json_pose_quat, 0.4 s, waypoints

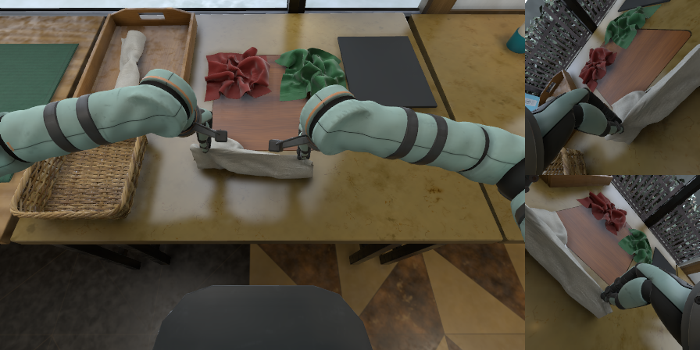R 451 -86 80, -18 1 -98, 98 -5 -18, 0, tips 13 40 103, 20 38 104, 3 42 106. L 477 120 81, -18 2 -98, -98 9 18, 0, tips 11 -31 106, 15 -41 105, 2 -38 105. Base. Head 0 52. Camera 163 0 542, 46 0 -89, 0 -100 0
{"right": {"position": [0.451, -0.086, 0.080], "rotation": [0.066, -0.720, -0.688, 0.062], "gripper": 0.000, "thumb": [0.013, 0.040, 0.103], "index": [0.020, 0.038, 0.104], "middle": [0.003, 0.042, 0.106]}, "left": {"position": [0.477, 0.120, 0.081], "rotation": [0.059, 0.671, -0.736, -0.068], "gripper": 0.000, "thumb": [0.011, -0.031, 0.106], "index": [0.015, -0.041, 0.105], "middle": [0.002, -0.038, 0.105]}, "base": [0.000, 0.000, 0.000], "head": [0.000, 0.899]}

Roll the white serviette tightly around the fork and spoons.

{"right": {"position": [0.464, -0.086, 0.092], "rotation": [0.085, -0.723, -0.680, 0.081], "thumb": [0.014, 0.050, 0.099], "index": [0.017, 0.031, 0.101], "middle": [0.004, 0.035, 0.102]}, "left": {"position": [0.492, 0.120, 0.094], "rotation": [0.076, 0.666, -0.737, -0.089], "thumb": [0.014, -0.050, 0.099], "index": [0.016, -0.031, 0.101], "middle": [0.004, -0.034, 0.103]}}
